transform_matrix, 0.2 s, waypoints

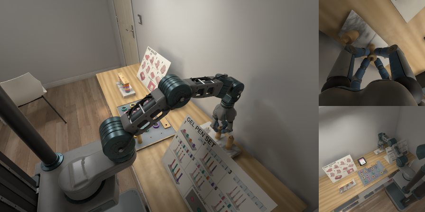R 739 -14 108, 0 0 -100, 6 100 0, 24, tips 0 -21 157, 22 0 157, 0 22 158, -21 0 158. Base. Camera 217 -404 757, 31 71 -64, 89 -45 -5
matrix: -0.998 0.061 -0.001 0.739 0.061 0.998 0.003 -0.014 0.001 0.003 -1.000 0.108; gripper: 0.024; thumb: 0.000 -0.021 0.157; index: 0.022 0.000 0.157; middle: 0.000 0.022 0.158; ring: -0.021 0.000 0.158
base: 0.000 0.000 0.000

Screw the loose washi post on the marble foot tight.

matrix: -0.856 0.516 0.001 0.739 0.516 0.856 0.003 -0.014 0.001 0.003 -1.000 0.109; gripper: 0.006; thumb: 0.000 -0.006 0.147; index: -0.004 0.000 0.141; middle: 0.000 -0.006 0.140; ring: 0.006 0.000 0.140
